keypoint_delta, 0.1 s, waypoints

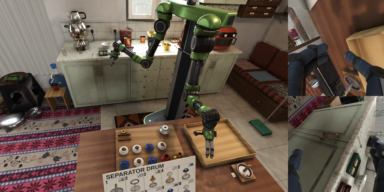R -360 751 1511, -74 62 26, -59 -79 20, 126, tips 0 -75 146, 12 74 147, -12 74 147. L 421 781 445, 3 74 -67, 32 63 70, 30, tips 0 25 145, 12 -23 147, -12 -23 147. Base. Camera 902, 4 64 77, 100 -6 0

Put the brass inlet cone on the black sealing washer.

R501499500499501499499501499i500500500m500500500 L445490496510511524453537544t500500500i500500500m500500500 B500500500
